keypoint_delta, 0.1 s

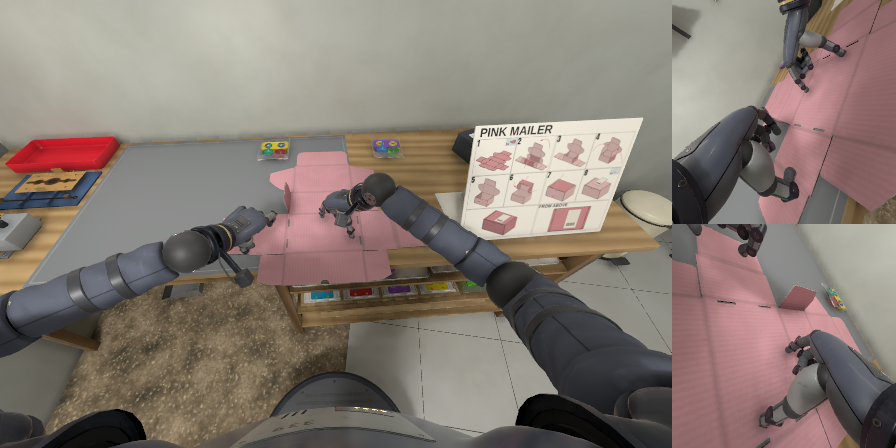R -1 566 445, -2 100 1, -76 -2 65, 69, tips 15 -13 122, 16 99 125, 6 44 75, -10 40 66, -21 39 60. L -191 522 372, -5 93 38, -58 28 -76, 34, tips 15 -13 110, 15 -81 111, 6 -43 75, -10 -40 66, -21 -39 60. Base. Head -2 52. Camera 580, 0 79 62, 100 0 0

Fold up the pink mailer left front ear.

R500515501492498506515502486t500504501i501493502m500500500r500499500l500500500 L496534482497501494503499501t500500500i500500500m500500500r500500500l500500500 B500500500
